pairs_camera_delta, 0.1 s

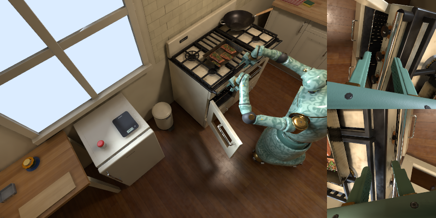R 695 -383 1516, -17 30 94, 78 63 -6, 35. L 566 -182 1473, -11 20 97, -60 -79 10, 35. Base. Camera 2218, -13 -51 -85

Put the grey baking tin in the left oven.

R: position x=-9 y=-2 z=+1 rotation rx=+0.1 ry=-0.3 rz=+0.0 | L: position x=+13 y=-50 z=-4 rotation rx=-1.7 ry=-3.8 rz=-6.9 | base forward=+0 left=+0 turn_left=+0.0
